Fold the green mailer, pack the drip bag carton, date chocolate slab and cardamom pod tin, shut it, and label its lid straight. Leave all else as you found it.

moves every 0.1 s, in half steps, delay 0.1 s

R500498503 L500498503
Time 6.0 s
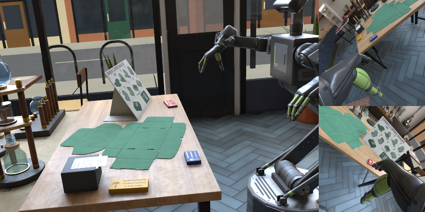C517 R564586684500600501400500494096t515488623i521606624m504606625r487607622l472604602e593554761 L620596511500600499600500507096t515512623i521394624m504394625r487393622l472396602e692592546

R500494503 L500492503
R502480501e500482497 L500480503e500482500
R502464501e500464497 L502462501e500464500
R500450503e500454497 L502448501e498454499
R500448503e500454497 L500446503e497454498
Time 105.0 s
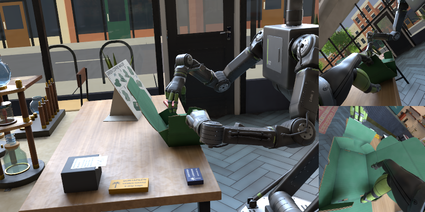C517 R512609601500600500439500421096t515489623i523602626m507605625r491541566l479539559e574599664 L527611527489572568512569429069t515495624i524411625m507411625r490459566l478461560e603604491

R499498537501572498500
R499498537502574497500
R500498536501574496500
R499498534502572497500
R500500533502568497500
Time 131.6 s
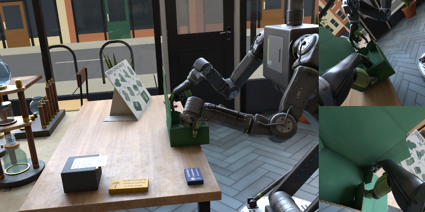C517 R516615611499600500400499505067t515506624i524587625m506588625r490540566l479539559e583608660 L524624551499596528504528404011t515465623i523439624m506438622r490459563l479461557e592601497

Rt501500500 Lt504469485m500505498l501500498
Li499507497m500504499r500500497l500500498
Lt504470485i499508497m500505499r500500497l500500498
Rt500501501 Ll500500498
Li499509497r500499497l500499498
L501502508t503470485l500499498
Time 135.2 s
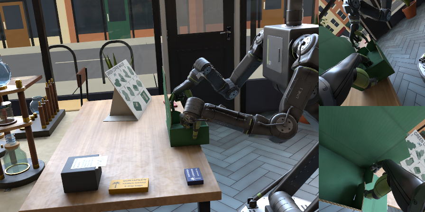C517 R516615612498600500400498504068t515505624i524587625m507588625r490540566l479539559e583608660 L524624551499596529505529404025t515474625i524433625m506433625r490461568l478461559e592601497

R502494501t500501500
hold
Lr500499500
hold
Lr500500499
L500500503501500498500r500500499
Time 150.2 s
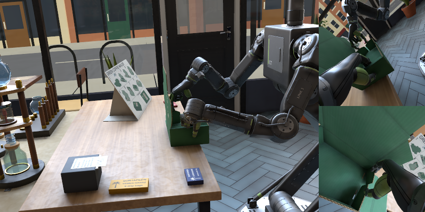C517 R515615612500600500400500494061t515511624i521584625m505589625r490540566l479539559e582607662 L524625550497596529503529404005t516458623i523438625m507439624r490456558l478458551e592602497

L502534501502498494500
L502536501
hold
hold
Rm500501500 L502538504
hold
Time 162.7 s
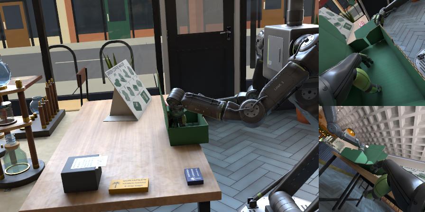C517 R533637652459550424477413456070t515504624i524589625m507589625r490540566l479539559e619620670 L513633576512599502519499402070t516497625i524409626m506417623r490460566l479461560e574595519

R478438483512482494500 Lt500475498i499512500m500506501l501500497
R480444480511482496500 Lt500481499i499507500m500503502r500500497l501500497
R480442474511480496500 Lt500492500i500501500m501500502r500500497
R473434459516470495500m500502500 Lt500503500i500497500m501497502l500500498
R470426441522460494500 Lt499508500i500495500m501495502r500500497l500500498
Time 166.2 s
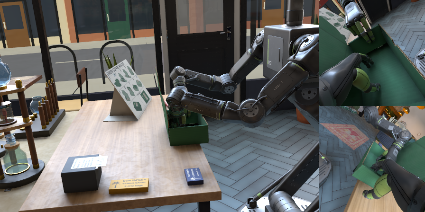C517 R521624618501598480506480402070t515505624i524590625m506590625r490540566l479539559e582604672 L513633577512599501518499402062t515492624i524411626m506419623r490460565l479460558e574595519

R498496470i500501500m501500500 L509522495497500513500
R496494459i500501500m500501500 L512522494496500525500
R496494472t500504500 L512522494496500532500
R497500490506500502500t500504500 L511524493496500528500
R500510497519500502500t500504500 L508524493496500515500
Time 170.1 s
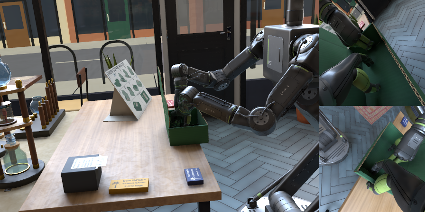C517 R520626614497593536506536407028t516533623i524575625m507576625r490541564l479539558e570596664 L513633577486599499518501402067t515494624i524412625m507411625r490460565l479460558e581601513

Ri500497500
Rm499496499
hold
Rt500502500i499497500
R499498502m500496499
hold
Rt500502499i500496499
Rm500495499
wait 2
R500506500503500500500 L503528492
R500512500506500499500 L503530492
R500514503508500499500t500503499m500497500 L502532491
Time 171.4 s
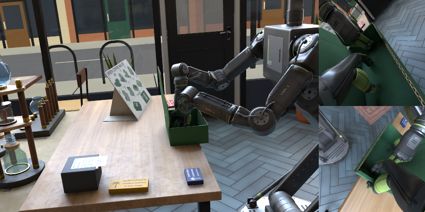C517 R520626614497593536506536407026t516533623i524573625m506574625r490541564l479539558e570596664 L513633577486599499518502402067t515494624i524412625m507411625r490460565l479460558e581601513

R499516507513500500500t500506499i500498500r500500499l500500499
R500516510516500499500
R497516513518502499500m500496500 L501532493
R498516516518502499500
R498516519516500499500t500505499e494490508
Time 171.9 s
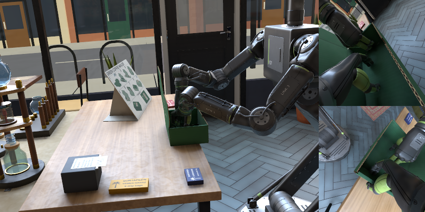C517 R520626614496590544505544410030t515531624i524574625m507576624r490541563l478539557e569595662 L514633577486599499518502402067t515493624i524411625m507411625r490460565l479460558e581601513

R498514522514500498500e493486515
R497512523e496488515
R497510523e499492512
R499510524
hold
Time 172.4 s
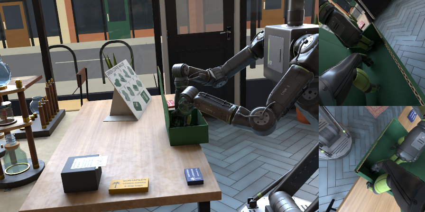C517 R520625615496588546506547412031t515533623i524577625m506579625r490541563l478539557e567592664 L514633577486599499518501402066t515493624i524411625m507411625r490460565l479460558e581601513

R498512522
hold
hold
hold
R499512512497500498500t500501500r500500501l501500501 L502530491
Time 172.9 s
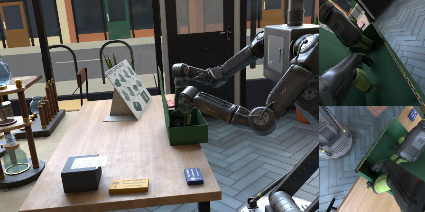C517 R520625616496588547506547412030t515533623i524577625m506579625r490541563l478539557e567592664 L513633577486599499518501402066t515491624i524409625m507411625r490460565l479460558e581601514

R498514509487500497500t500494501i500497500m500494500r500500502 L502528494
R501516506481502498500t500486501i500500501m500498500l500500502
R500518503480502497500t500484501i500502500m500501500r500500502l500500502
R499516502481500498500i500503500
R499512502486500499500
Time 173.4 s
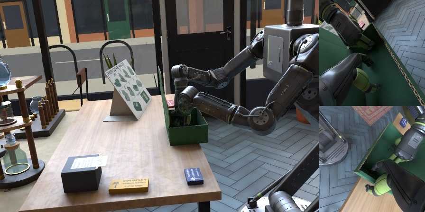C517 R520628615498595531506531405044t515518625i524577625m506577625r490541564l479539559e571595668 L513633577486599499518501402067t514493624i524411625m507411625r490460565l479460558e581601514

Ri500501500r499499502
Rr499499502
Rr499499503
Rr500499503
Rt500506500i500495500m500495500
Rr501499502
Ri500495500m500495500
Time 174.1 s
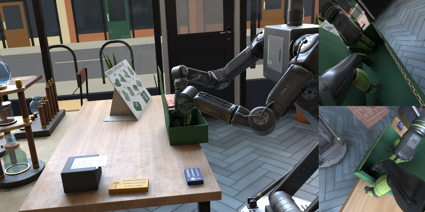C517 R521629614497596528506528404042t515518625i524575625m506575625r490541565l479539559e572596668 L513633577486599499518501402067t514493624i524410625m507411625r490460565l479460558e581601514

Rt500505500i500495500m500495500
Rt500504500i500495500m500495500
Rt500505500i500495500m500498500
Rt500505500i500501500m500501500r500500501
Rt500505500
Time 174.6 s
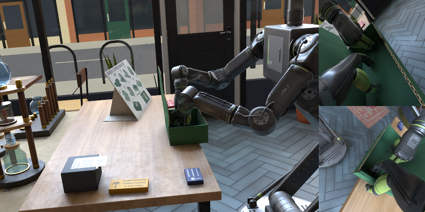C517 R521629614497596528506528404030t515526625i524570626m506571626r490540565l479539559e572596668 L513633577486599499518501402066t514492624i524410625m507411625r490460565l479460558e581601514

Rt500505500
Rt500505500
Rt500505500
Rt500509497i499495499m500495498r500499500
Rt502525490i498486497m499487496r500500498l500500498
Rt505539480i498478494m499479492r500500497
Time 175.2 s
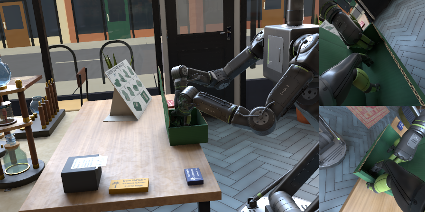C517 R521629614497596528506528404026t515531625i524572625m506572625r490541565l479539559e572596668 L513633577486599499518501402067t514493624i524410625m507411625r490460565l479460558e581601514

Rt506541477i498478493m499478491l501500497
Rt506541477i498480493m499479491r500500497
Rt506541477m499485494r500501498l501501498
Rt505538479m500492497l501501498
Rt505538478i499492497r500500498
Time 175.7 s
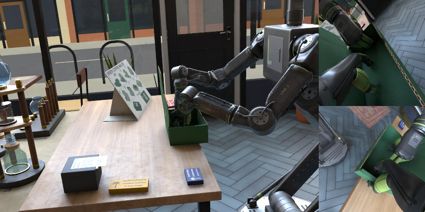C517 R521629615498596529507529405004t515537623i523556621m505556620r490545562l479540556e572596668 L513633578486599499518501402067t514493624i524411625m507411625r490460565l479460558e581601513

Rt505535481i499494498m500494498r499500498l500500498
Rt504529486i499497499m500497499l500500498
Rt503523490i499500500m500500501r500500498
R498504499t502519492i500502500m500502501l500500498
R500506497500502500500t502516494i500502501m500503501l500500498
R500508497503502500500t501513495i501503501m500503501
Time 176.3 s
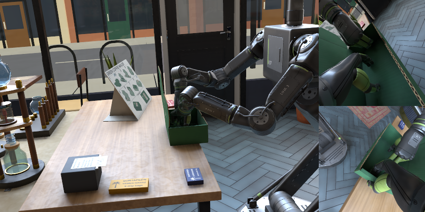C517 R520629615498596529507529405006t516537623i522558622m506558621r489546561l479541554e572596668 L513633578486599499518502402067t514493624i524411625m507411625r490460565l479460558e581601513

R501508496t501511496l500500498
R501508496t500510497m500502501r500499499
R501508496497502500500t500509497m500502501
Rt501510497i500502501m500502501r500499499l500501499
Rt501510497
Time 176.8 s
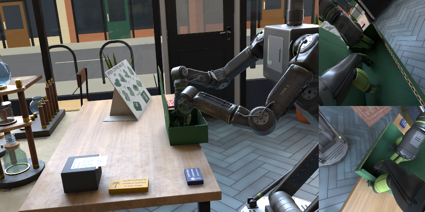C517 R520630615497595531506531405010t516536623i523561623m506562623r489546559l479541551e572596668 L513633578486599499518501402067t514493624i524411625m507411625r490460565l479460558e581601513

R500504497t501509497
Rm500501500r500499499
hold
hold
hold
Rr500498499
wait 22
R500502497t501509497i500501500
R501500496t500504499i500502500m500502501r500498501l500499501
Rt500495501i500505501m500505502r500498502l500499503
R499496494t499489501i501507501m500507502r501497504l501498507
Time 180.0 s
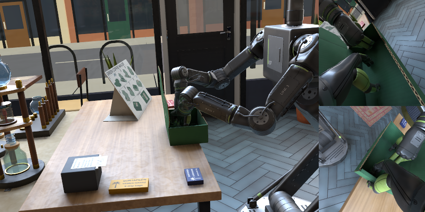C517 R520630615498595531506532405014t515535623i523564624m506564623r489545559l478541551e572596667 L513633578486599499518501402067t514493624i524411625m507411625r490460565l479460558e581601513

R499486494496500499500t500488501r501497504l500498505
R501472496490500500500l500499503
R500466500478500498500t500496500r500500502l500500502
R498468506467500497500r500500502
R497474513452500496500
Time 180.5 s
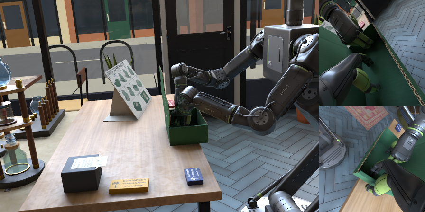C517 R521625614498597523507523403032t515523624i524570625m506570625r490542563l478539557e572596669 L513633578486599499518501402067t514493624i524411625m507411625r490460565l479460558e581601513

R498484516440500496500r500499501l500500501
R498496519435500495500r500499501
R498506519440500496500
R499514512462500496500r500499501l501500501
R499518502
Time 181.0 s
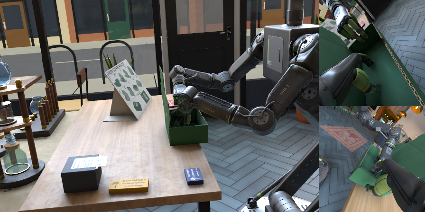C517 R520622617502595468506468406032t515523624i524570625m506570625r490541566l478539559e583603675 L513633578486599499518502402067t514493624i524411625m507411625r490460565l479460558e581601513

R498518496
R498518496500500500500
R500516497
R501520496
R501520496
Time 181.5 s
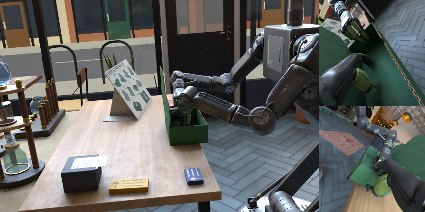C517 R520625616501593464507464407032t515523624i524570625m506570625r490540566l479539560e584604674 L513633578486599499518501402067t514493624i523411625m507411625r490460565l479460558e581601513

R500520497
R501520498504500495500
hold
hold
Rr500499502
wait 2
R501520496
R501522493
R501524493
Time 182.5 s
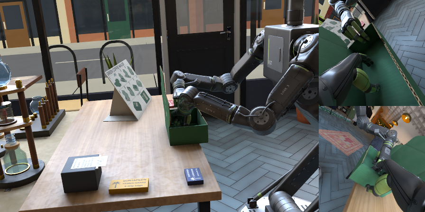C517 R520625616500593464507464407032t515523624i524570625m506570625r490540565l479539560e584604674 L513633578486599499518502402067t514493624i523411625m507411625r490460565l479460558e581601513

R501526493
R501526493
R501528493r499500503
hold
Rr499500504
hold
Rr500501504
Rr500501505
hold
Rr501501505
hold
R502526491506498492500
R502526494515498491500
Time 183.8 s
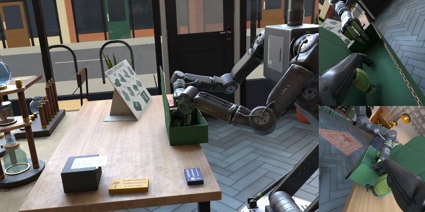C517 R520625616498593464507464407032t515523624i524570625m506570625r490540565l479540560e584604674 L514633578486599499518502402067t514493624i523411625m507411625r490460565l479460558e581601513

R501524496523498493500
R500524497528500494500
R501522498528500494500r499501505
R501522498521498493500
Rr499501505
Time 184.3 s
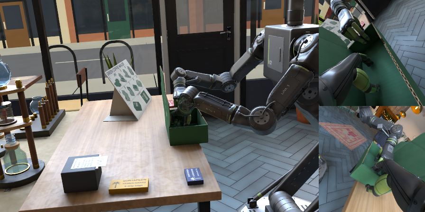C517 R520625617498598478506478403032t515523624i524570625m506570625r491540565l479540560e582602675 L514633578486599499518502402067t514493624i523411625m507411625r490460565l479460558e581601513

R501524496
hold
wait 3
R501514493511498493500t500504500i500496500m500495500r500500502 L502508481
R500502490518498493500r500500501 L507484475
R499498484526500495500t500504500i500496500 L516446477
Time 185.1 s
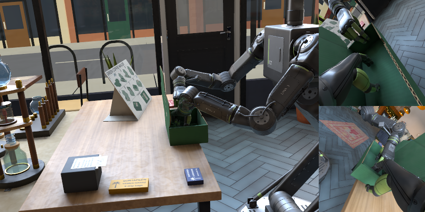C517 R520624617498599484507484402029t515525624i524569625m506568625r490540566l479539560e580601675 L514633576487599498518500402068t514494624i523409625m507411625r490460565l479460558e582601511

R502496484530500498500t500504500i500496500m500495500r500501500 L527410485t501501500m500499500r500500501l500500501
R506496489521500499500t500504500i500496500m500495500 L533396490
Ri500496500 L534400489500496500500
Rt500504500i500496500m500495500 L530426470504478495500t500501500
Ri500496500m500495500 L527454452509460492500
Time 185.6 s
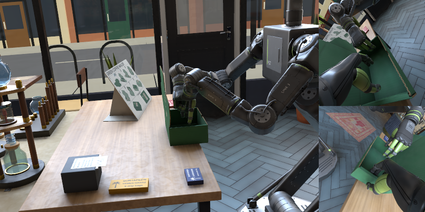C517 R520624615500600500506500400017t515530624i524562625m506561625r490540566l479539560e577598673 L521610572486599499521501402069t515495624i524411625m507411625r490460566l479461559e580596505

Rt500504500i500496500 L527468440510450490500
Rt500504500i500495500m500501500 L526470437510450490500
Rt500504500i500495500 L525470438509450492500
Rt500499500i500495500 L523472444507454491500e531508473
Rt500505498i499498499m500497499 L514482465505470494500
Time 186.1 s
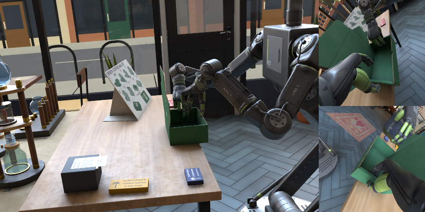C517 R520624615500600500506500400009t515534625i524557626m506560625r490540566l479539560e577598673 L528601556494600503562506422070t515496624i524411625m507411625r490459566l479460559e590598494

Rt502519493i497492496m500490496r500500498l500500498 L506494489
R502500501t503531486i496487494m499485493r500500497
Rt504533484i497484492m499485492l501500497
Rt504531485r500500497
Rr500500497l501500498
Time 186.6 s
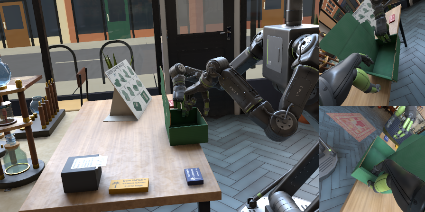C517 R520624616500600500506500400004t515537623i524556625m505556624r490540563l479540557e577598673 L529600553496600504569506428070t515496624i524411625m507411625r490459566l479460559e591598494

R504498501i496485493l500500498 L503498500
R507496501500498500500r500500497l500500498 L504498498
hold
Rr500501497l500501498
hold
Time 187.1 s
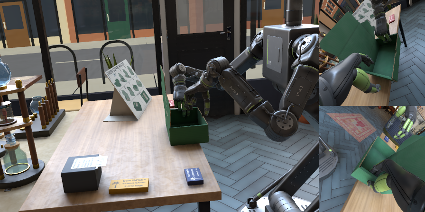C517 R521624616500600500507500400004t515537623i525555625m504556624r490540559l479540554e577598674 L529600553496600504569506428070t515496624i524411625m507411625r490459566l479460559e591598494

hold
R477498497500502500500i496484493r500501498l500501498
R455498493500504500500
R446498491500504500500
R446498491500506500500r499501499
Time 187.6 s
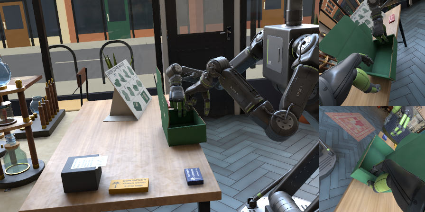C517 R513624615500600500505500400004t515537624i526554624m504556624r490542556l478541552e572595669 L529600553496600504569506428070t515496624i524411625m507411625r490459566l479460559e591598494

R446498491
R452498493502504501500
R472496496
R491496498
hold
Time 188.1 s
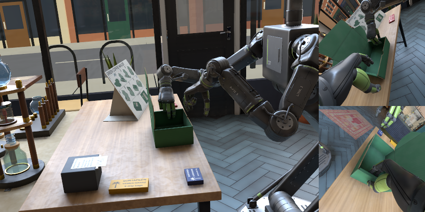C517 R502624613500600500502500400004t515537624i526554624m505556624r490542556l478542551e566590664 L529600553496600504569506428070t515496624i524411625m507411625r490459566l479460559e591598494

hold
R499498502499496502500t504524489i496489495m501489494r500501500 L502498501
R495498504499490502500t501509497i498496498m500496498r500501500
R497492500500492500500t500499500i500501500m499501500r500499500
R501482498t499497500i501503500m499503500r500499500
R503462500t500495500i501505500m499505500
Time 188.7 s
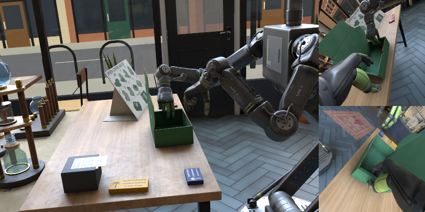C517 R501623613500600500507500400007t515535624i526556625m504557625r490542556l478542551e564589663 L529600553496600504569506428070t515496624i524411625m507411625r490459566l479460559e591598494

R502444501t500484500i501517500m500518500r500499504l500499501
R502430501t500479500i500523500m501520501l501498505
R502428501t500484500i500518500r500499508l500499504
R502454501t500492500i497509500m502507500l500499503
R503482500l500500502
